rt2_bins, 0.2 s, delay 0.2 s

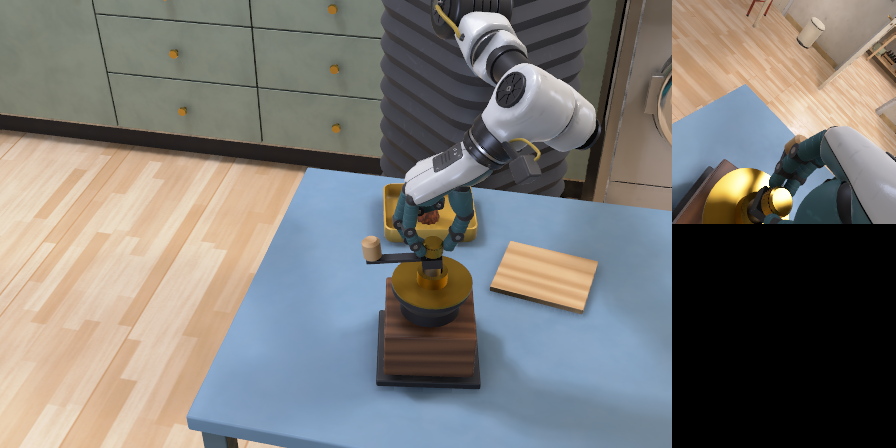R 508 -536 196, 0 -1 -100, -55 -83 0, 20, tips 14 28 124, 24 63 125, 6 63 126, -10 42 56, -22 42 51. Base. Camera 1187 -1091 902, -68 41 -61, 54 84 -3

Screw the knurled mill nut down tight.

0 127 128 128 128 128 192 153 128 127 128 127 132 127 128 132 127 128 128 133 127 128 130 128 128 128
